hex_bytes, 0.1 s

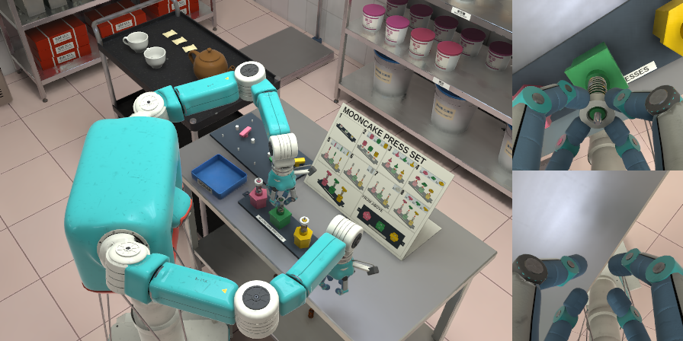R 199 1236 812, -1 100 0, -92 -1 -39, 27, tips 0 -20 123, 20 0 123, 0 20 123, -20 0 123. L 67 1221 1099, 0 100 0, 81 0 -59, 21, tips 0 17 122, 17 0 121, 0 -17 122, -17 0 121. Base. Camera 1339, 0 71 71, 100 1 0

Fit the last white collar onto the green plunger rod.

800800800800800800C998008008008008008008008008008008008008027FB808800800800F3F800800800800800800800800800800800800800800800
